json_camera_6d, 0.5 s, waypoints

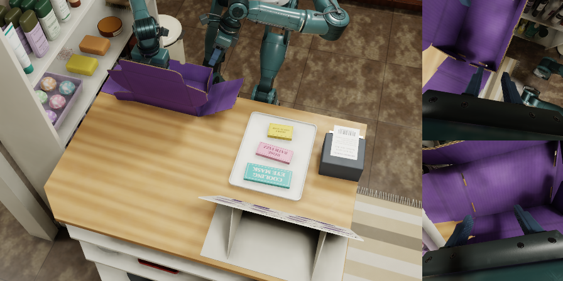R -187 -210 1548, 4 58 82, 95 22 -21, 80. L 8 -276 1553, -36 62 70, 15 -70 70, 35. Base. Camera 2051, -4 -58 -82
{"right": {"position": [-0.187, -0.210, 1.548], "rotation": [0.299, -0.786, 0.541, 0.953, 0.221, -0.206], "gripper": 0.080}, "left": {"position": [0.008, -0.276, 1.553], "rotation": [-0.921, -0.357, -0.154, 0.153, -0.697, 0.701], "gripper": 0.035}, "base": [0.000, 0.000, 0.000]}

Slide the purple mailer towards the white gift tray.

{"right": {"position": [-0.187, -0.210, 1.548], "rotation": [0.299, -0.786, 0.541, 0.953, 0.221, -0.206], "gripper": 0.080}, "left": {"position": [-0.009, -0.272, 1.582], "rotation": [-0.868, -0.489, -0.089, 0.280, -0.630, 0.724], "gripper": 0.035}, "base": [0.000, 0.000, 0.000]}
